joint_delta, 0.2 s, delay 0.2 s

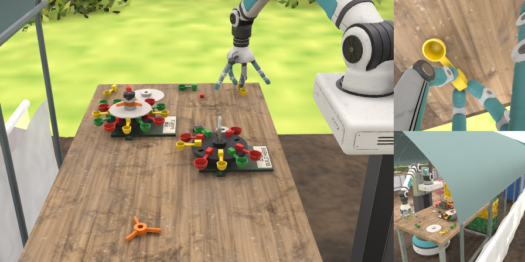R joints 66 57 73 0 49 11, 321 -599 45, 0 0 -100, 21 -98 0, 18, tips 0 -16 145, 100 -33 140, 11 14 146, -10 14 146, -103 -33 138. Torso joints 725. Base. Camera 491 1125 722, 0 -89 -46, -100 1 -1

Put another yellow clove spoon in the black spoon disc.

R448349737503418436485t500507496i495502503m496494497r504494497l507503505
